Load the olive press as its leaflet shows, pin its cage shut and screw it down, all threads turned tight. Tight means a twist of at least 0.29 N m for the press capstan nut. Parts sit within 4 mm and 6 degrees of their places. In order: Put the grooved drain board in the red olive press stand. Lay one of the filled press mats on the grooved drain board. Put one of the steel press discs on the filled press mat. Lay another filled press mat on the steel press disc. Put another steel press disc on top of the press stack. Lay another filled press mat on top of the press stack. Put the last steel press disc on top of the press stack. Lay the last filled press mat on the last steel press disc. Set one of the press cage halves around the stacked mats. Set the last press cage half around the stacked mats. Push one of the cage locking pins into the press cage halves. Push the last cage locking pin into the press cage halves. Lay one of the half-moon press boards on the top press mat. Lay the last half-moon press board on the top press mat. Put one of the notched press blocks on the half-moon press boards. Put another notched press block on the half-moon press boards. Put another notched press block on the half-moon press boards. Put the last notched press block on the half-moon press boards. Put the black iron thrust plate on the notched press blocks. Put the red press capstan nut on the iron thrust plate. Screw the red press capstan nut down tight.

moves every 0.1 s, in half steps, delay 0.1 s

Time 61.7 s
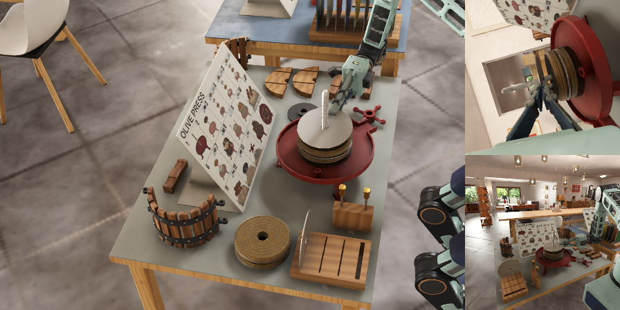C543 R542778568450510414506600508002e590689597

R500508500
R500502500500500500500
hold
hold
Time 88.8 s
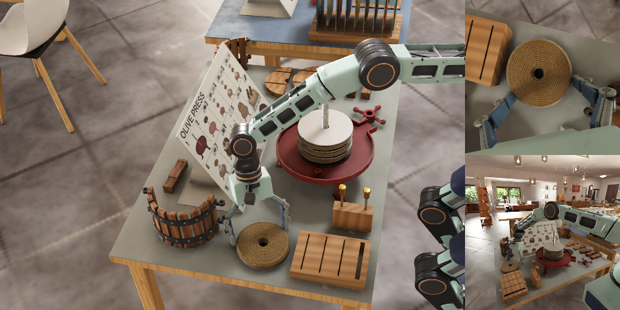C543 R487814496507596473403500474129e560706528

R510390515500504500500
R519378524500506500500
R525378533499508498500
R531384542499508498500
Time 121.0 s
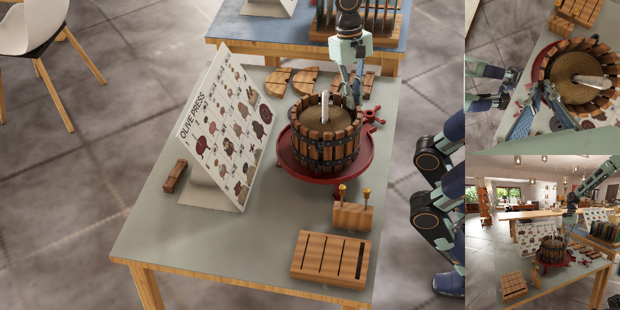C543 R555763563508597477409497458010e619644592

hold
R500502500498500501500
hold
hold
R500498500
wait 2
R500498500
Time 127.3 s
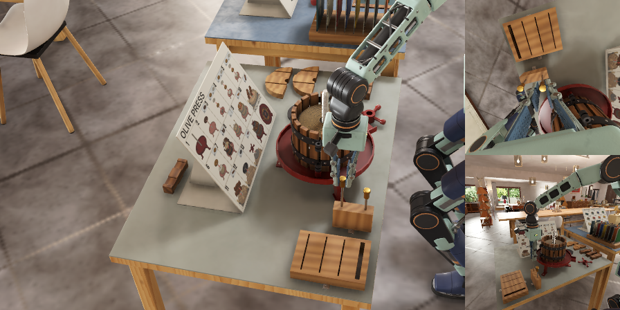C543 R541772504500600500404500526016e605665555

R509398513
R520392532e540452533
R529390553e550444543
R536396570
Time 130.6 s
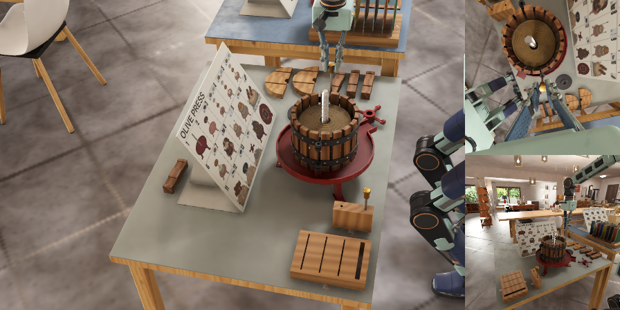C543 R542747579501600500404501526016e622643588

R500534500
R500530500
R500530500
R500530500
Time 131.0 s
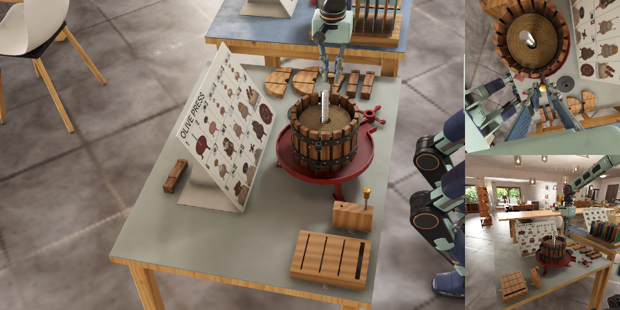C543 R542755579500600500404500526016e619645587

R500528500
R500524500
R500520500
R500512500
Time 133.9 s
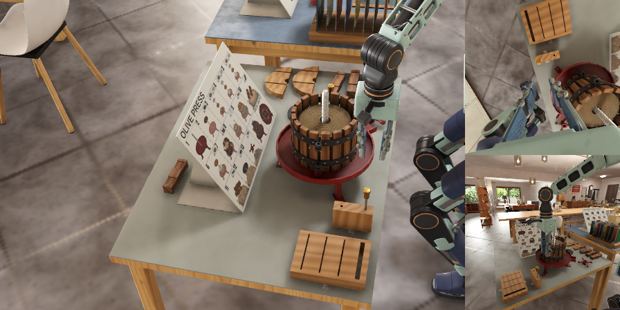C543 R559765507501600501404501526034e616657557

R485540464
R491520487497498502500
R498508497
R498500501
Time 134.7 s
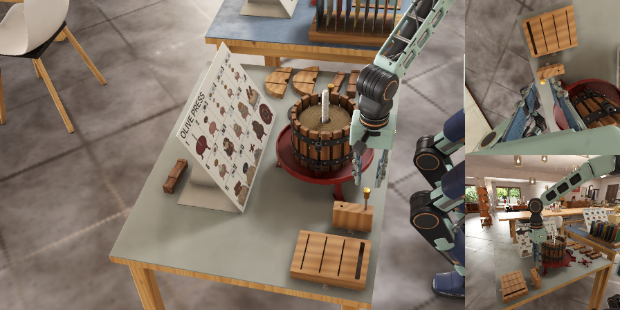C543 R556772500500600500403500526034e613661554

R498548501500502500500
R498554501
R499544498
R500526500
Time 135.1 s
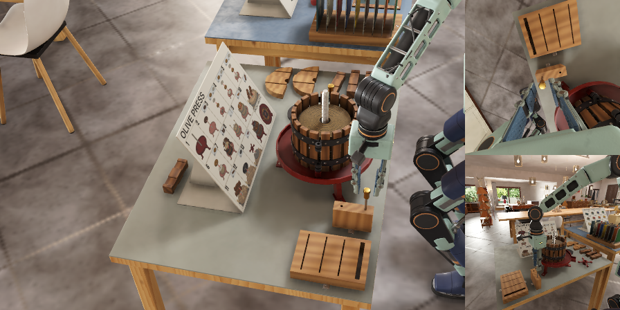C543 R556782500500600500404500527034e610665551

hold
hold
R500500500500500500466
hold
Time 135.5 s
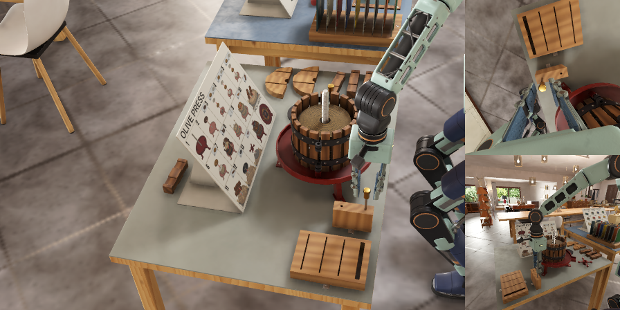C543 R556784500500600500404500527033e610665551

hold
hold
hold
hold
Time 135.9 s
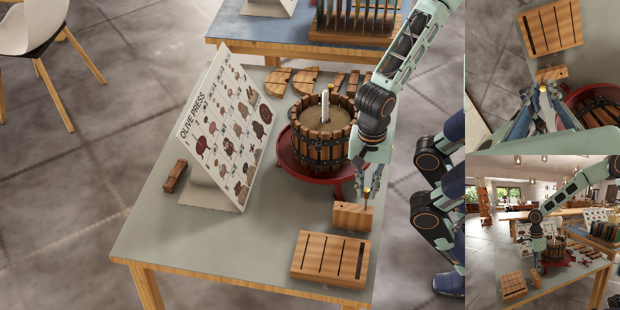C543 R556784500500600500404500527016e609665551

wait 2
R500478500
R500454500
R501430502e524474513
R501422502
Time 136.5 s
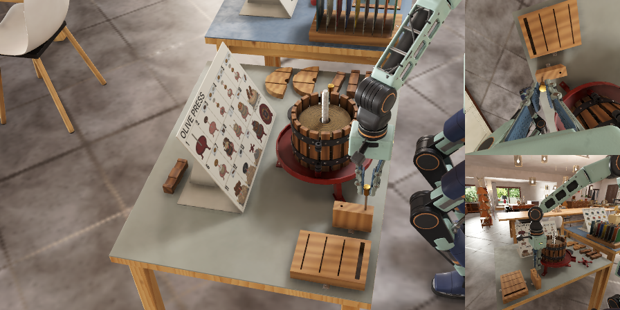C543 R556777500500600500404500527016e612662553

R498420501
R490424510
R473422528
R459416543
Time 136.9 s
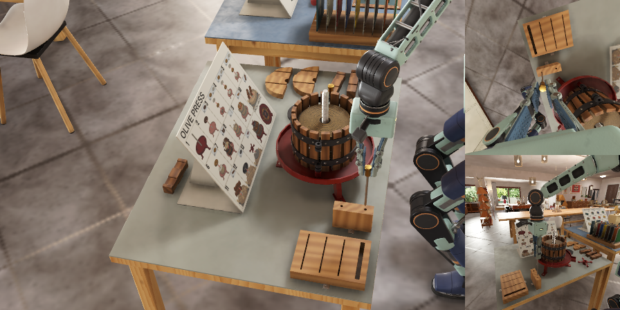C543 R555760502500600500404500526016e615657558

R447414554
R442412560
R440416564
R439418562
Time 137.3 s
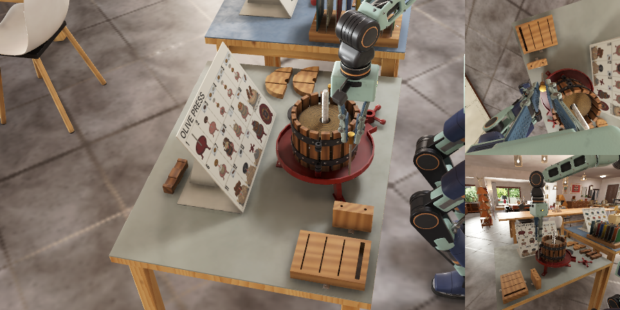C543 R543741514500600499404500526016e613654565

R442426560
R447440554
R461468539
R474496526
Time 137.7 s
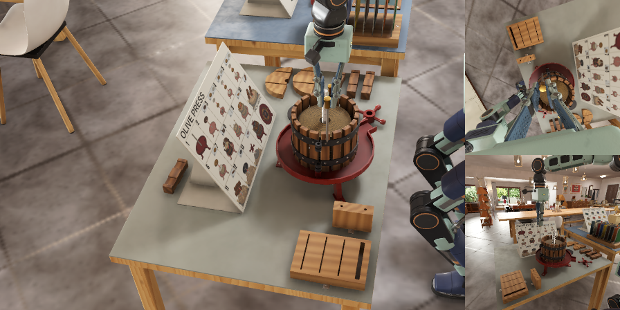C543 R531726526500600499404500526016e607656569

R488520511
R497528502
R502522499
hold
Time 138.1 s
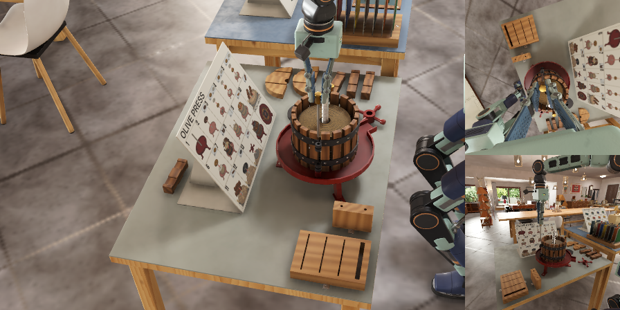C543 R528730528500600500404500526016e606657569

hold
hold
hold
R500510500
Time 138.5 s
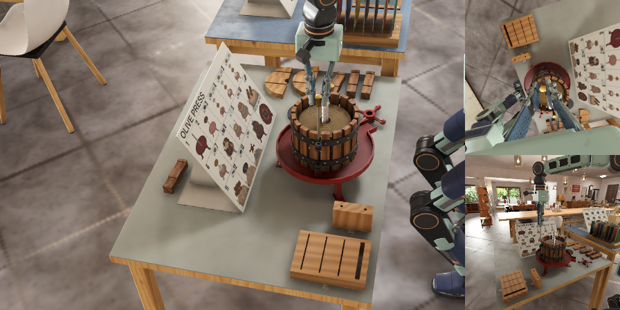C543 R529731528500600500404500526016e607657569

R501518502
R501524502
R500524500
R500526500
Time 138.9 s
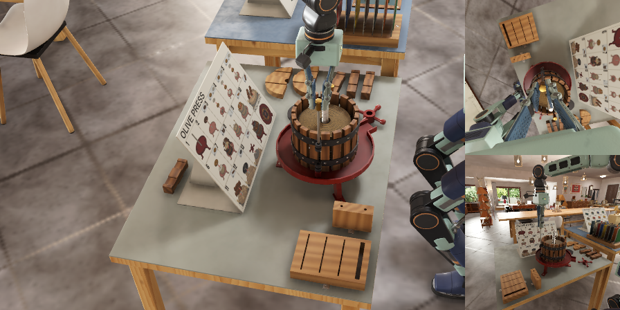C543 R529735528500600500404500526016e606657569

R500526500
R500532500
R500540500e498506490
R500548500
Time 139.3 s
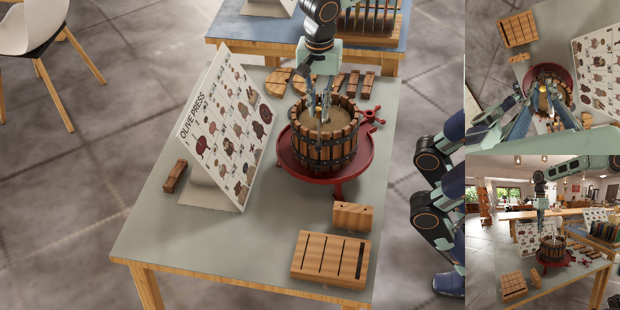C543 R529743529500600500404500527016e606658568

R500552500
R500546500
R500538500
R500534500
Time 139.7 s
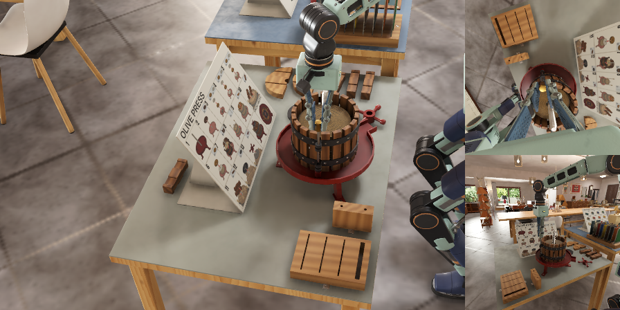C543 R529753528500600500404500526016e604659567

R500530500
R500528500
R500528500
R500526500
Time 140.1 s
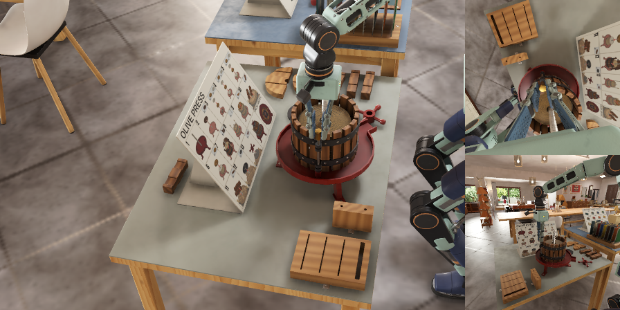C543 R529759528500600500404500527016e603661566

R500522500
R500514500
hold
hold
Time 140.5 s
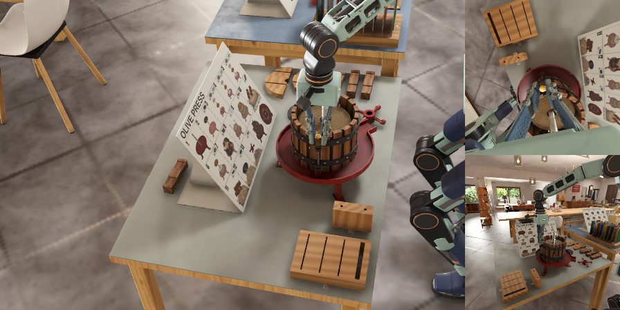C543 R529762528500600500404500527016e602662566

R500500500500500500518
hold
hold
hold
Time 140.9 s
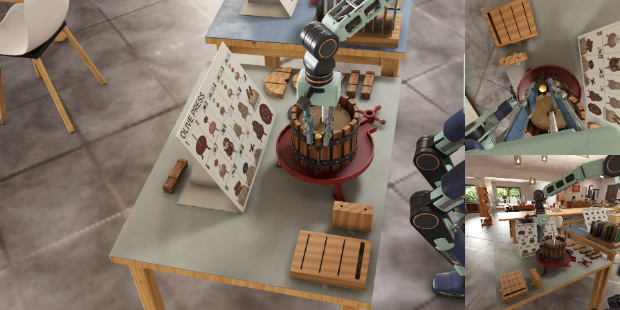C543 R529762528500600500404500527034e602662566

hold
hold
R500476500
R498454504500502500500
R487448519500510500500
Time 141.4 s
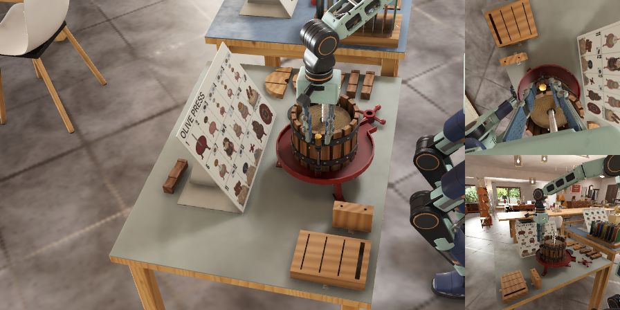C543 R529757529500600500404500527034e603660567

R471458539502522499500
R450468569500540497500
R438480597499556498518
R437496612500562500500
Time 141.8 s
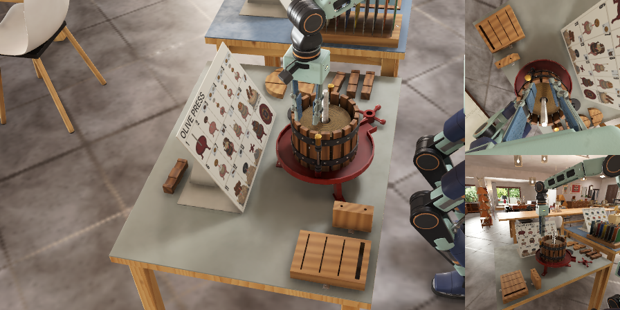C543 R519750543501600500415501553034e600662571

R445506617500564500500
R456516619500564500500
R462524624501564502500e475514527
R469530624501562502500
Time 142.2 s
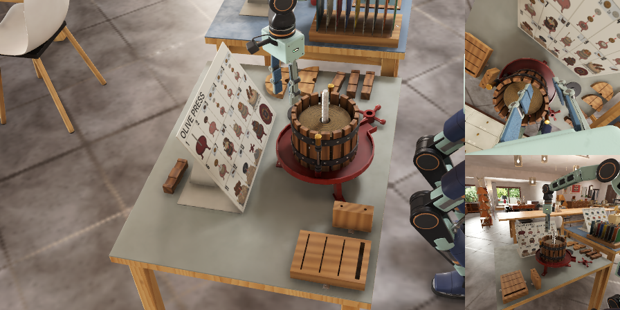C543 R509753565501600499445501583052e594664577

R480536621503558500500
R491542623502556499500
R498546623500552500500
R508552619501548502500
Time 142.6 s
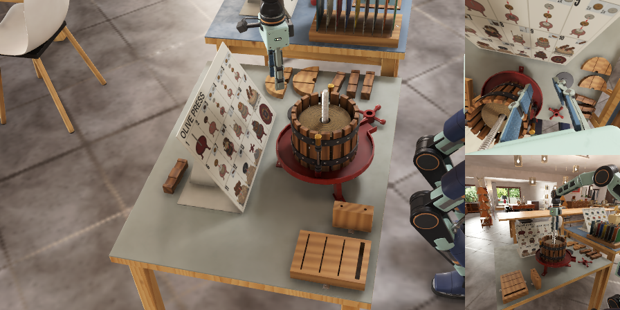C543 R505762596502600499491501600052e588668587

R515554616501542502500
R523558613501536502500
R530562613501530502500
R537564606500522500500e490512534
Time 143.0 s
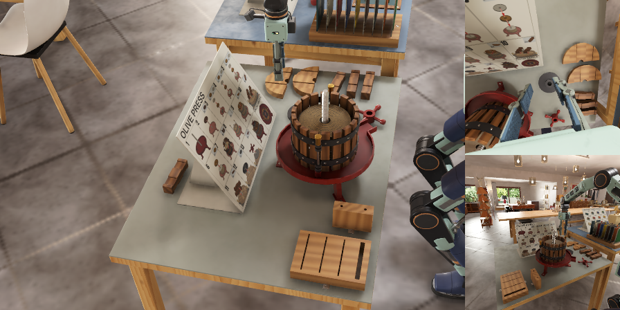C543 R510775621501600499519500598052e586670596

R543566604502516499500
R548568601
R554570594501504502500
R558570586
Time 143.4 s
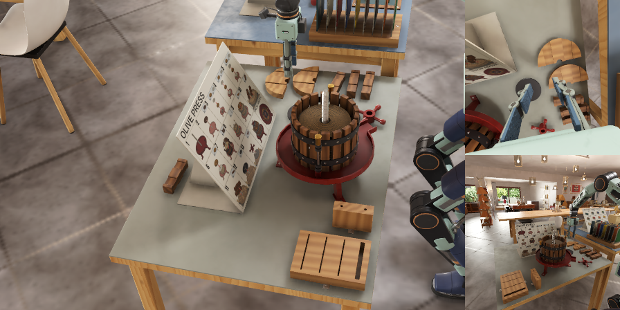C543 R520790643501600500527500596052e584673605

R557568575
R543554555
R528540534
R512518514
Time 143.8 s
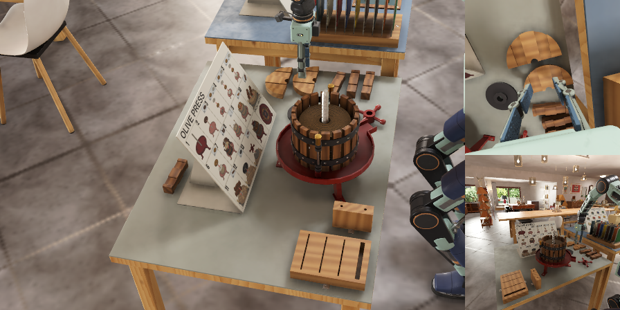C543 R530802655500600499527500596052e583676614

R505506504
hold
hold
hold
R500518503
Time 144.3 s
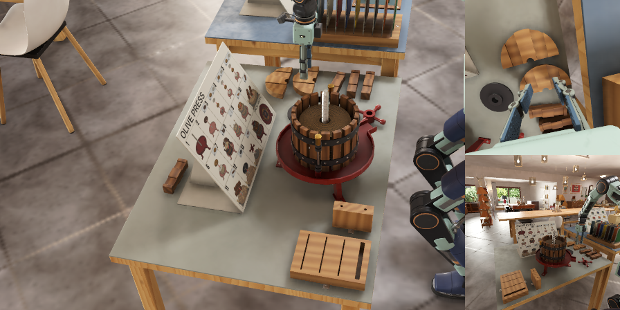C543 R530803656500600500527500596052e583676614

R501534504
R500540503
R498532501
R500520500
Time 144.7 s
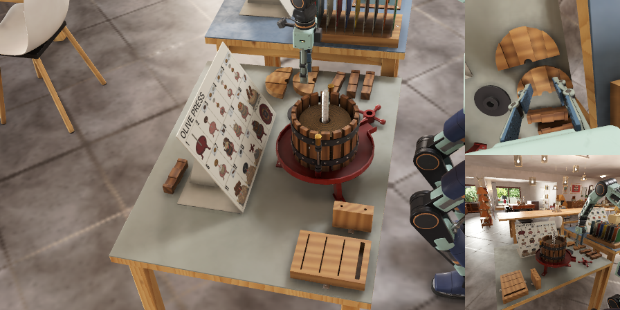C543 R530810656501600500527500596052e581680616

hold
R500504500
R500504500500500500460
R500504500500500500460
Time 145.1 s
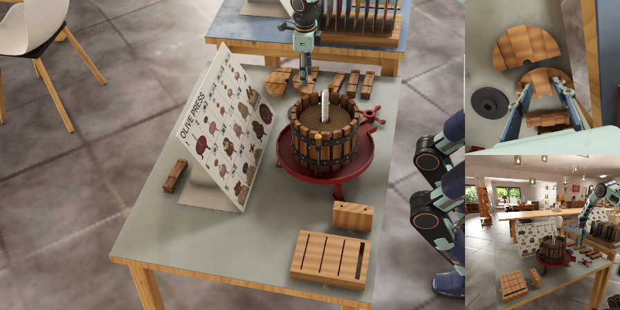C543 R530811656500600500527500596052e581680617

R500504500502500499460
R500504500502500499490
R500504500500500500463
hold
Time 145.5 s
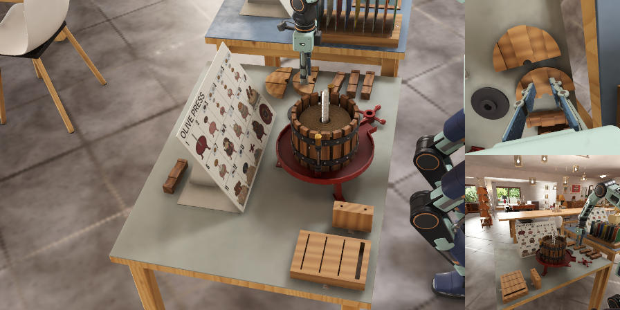C543 R530811656500600500527500596036e581680616

hold
hold
hold
hold
R500480500
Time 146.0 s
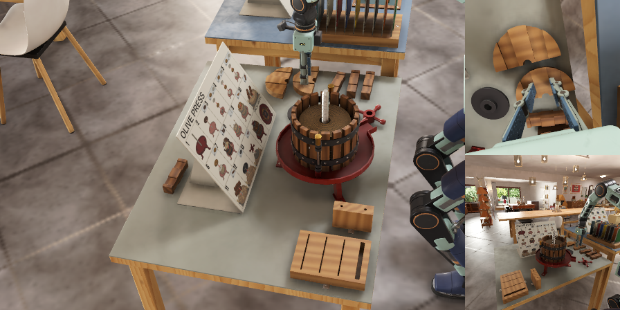C543 R530811656500600500527500596036e581680616

R498454497
R490420482
R482400467e523454460
R472392446
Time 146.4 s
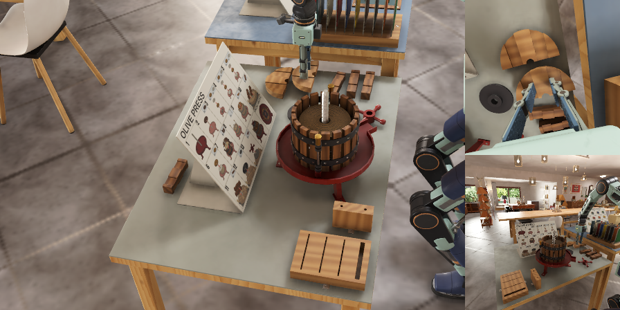C543 R529799654500600500527500596036e585672611

R467398432
R466406424
R467414418
R469418407
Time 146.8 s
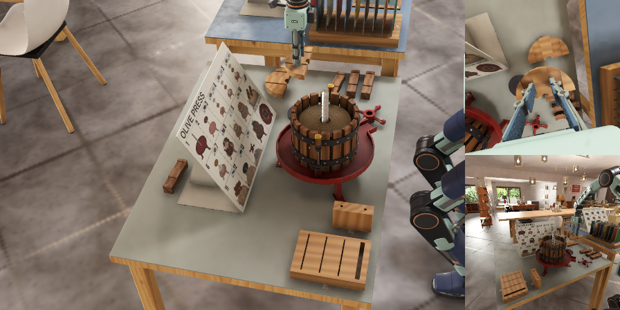C543 R522777639500600500527500596036e591664601

R473424402
R476430395
R480438394
R485444388
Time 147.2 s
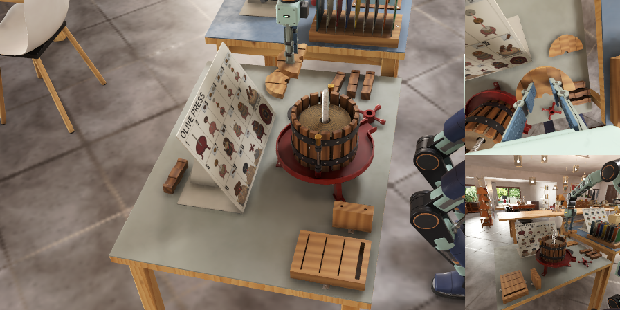C543 R516761617500600500527500596036e596660591

R490450385
R497458380e517494451
R502466377
R509476377
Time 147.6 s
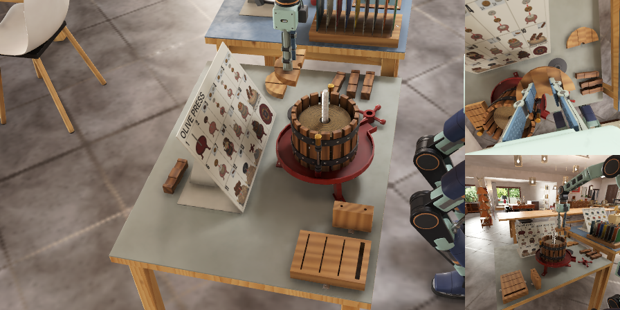C543 R515751592501600500527499596036e600658581

R517484378
R524496384
R528508393
R524516422
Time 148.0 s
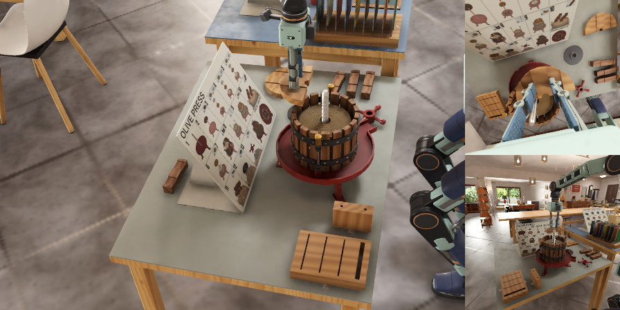C543 R519748566501600500527499596036e605657572

R516520453497498500500
R508514480
hold
R500498500500500500500
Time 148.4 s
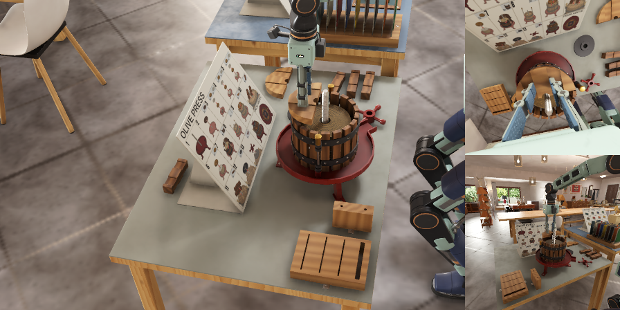C543 R523752557501600500526500597036e606657570

hold
hold
R510504498
R519510496
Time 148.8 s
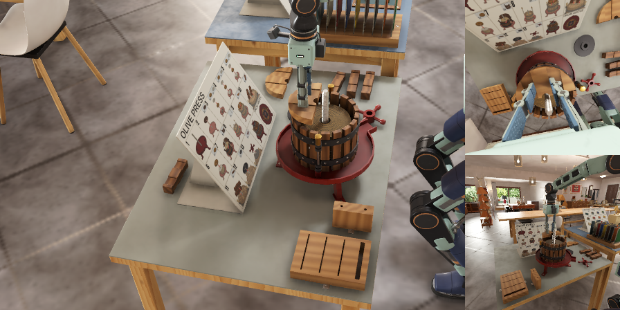C543 R523752557501600500526500597036e606657570

R524512496501502502500
R521514495
R512514496
R504516499
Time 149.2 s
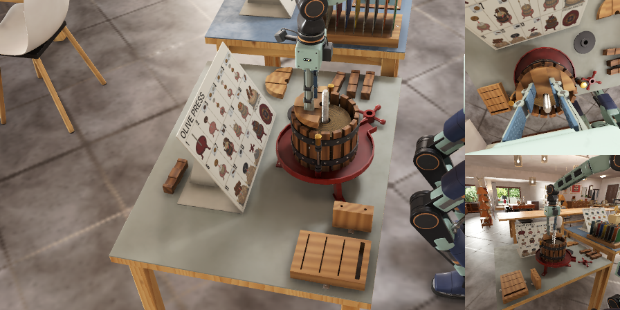C543 R527755556500600500527500596036e609655570

R500520500
R500522500
R500522500
R500522500e496506491
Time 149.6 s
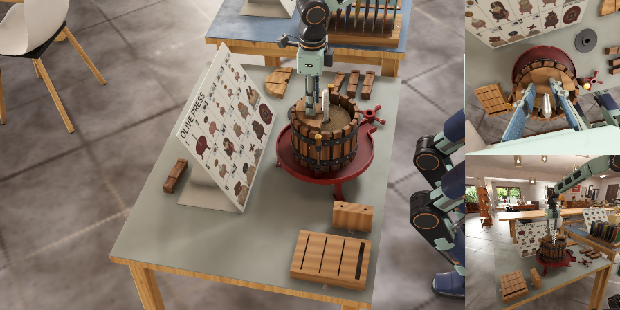C543 R527759556500600500527500596036e608656569

R500520500e496506491
R500516500e497504495
hold
hold
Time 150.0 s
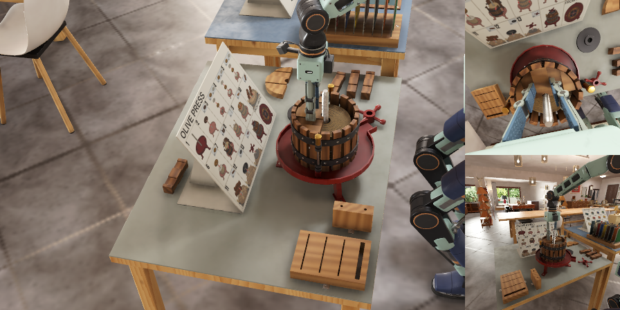C543 R527763556500600500527500596036e607657568

hold
hold
R500502500
hold
hold
R500502500500500500514
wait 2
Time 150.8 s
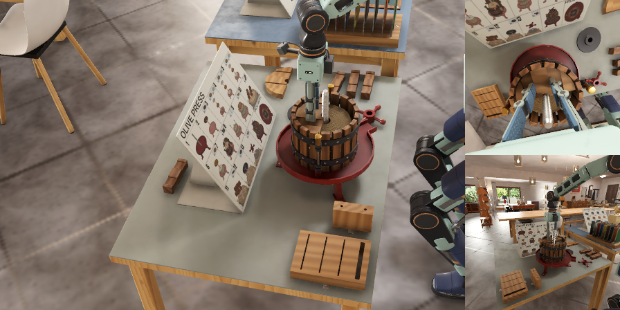C543 R527763556500600500527500596038e607657568

hold
hold
hold
hold
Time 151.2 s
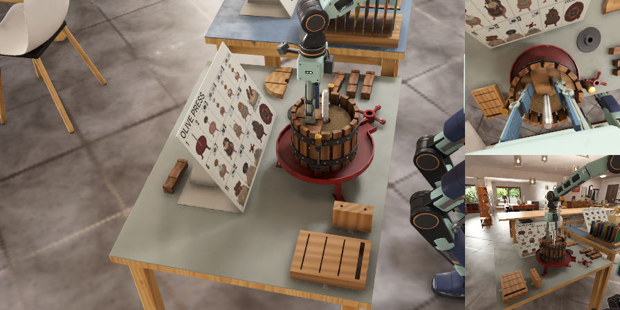C543 R527763556500600500527500596050e607657568

hold
hold
R500478500
R498458504
